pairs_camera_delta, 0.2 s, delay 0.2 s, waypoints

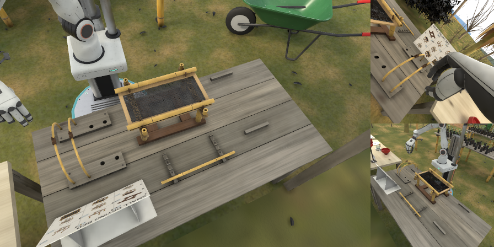R -698 -29 1017, -6 58 81, 72 59 -37, 29, tips 21 41 176, 34 92 178, 9 91 178, -14 57 94, -30 55 84. Base. Camera 1189, 6 -49 -87

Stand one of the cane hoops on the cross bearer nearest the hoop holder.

position x=+25 y=+14 z=-7 rotation rx=-0.8 ry=-8.7 rz=-13.5 grip=-1 thumb thumb_x=+0 thumb_y=+1 thumb_z=+0 middle middle_x=-1 middle_y=+0 middle_z=+0 ring ring_x=+0 ring_y=+0 ring_z=+0 little little_x=+1 little_y=+0 little_z=+1 | base forward=+0 left=+0 turn_left=+0.0
